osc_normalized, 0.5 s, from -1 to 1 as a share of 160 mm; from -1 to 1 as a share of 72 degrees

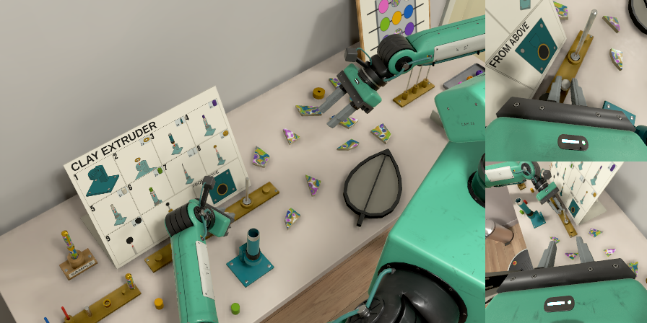R 452 -271 1054, 42 58 -70, 82 -58 1, 41. L 581 -25 817, 1 -70 -71, -100 -2 1, 19. Base. Camera 64 618 2044, 37 -51 -78, -81 -58 0

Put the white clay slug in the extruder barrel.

[0.000, 0.000, 0.000, 0.000, 0.000, 0.000, 0.25, -0.014, 0.009, 0.156, 0.000, 0.000, 0.000, 0.69, 0.000, 0.000, 0.000]
